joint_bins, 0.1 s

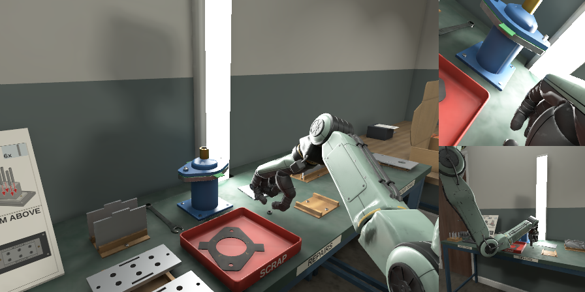R joints 15 15 98 24 -81 -35, 652 -50 28, 5 2 -100, 92 40 5, 6, tips 22 38 128, 24 75 131, 7 52 89, -13 49 79. Torso joints 667. Base. Camera 54 292 396, 91 -30 -28, -32 -95 0

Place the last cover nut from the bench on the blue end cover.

130 131 123 134 125 117 13 128 128 128 128 128 128 128 128 128 128 128 128 128 128 128 128
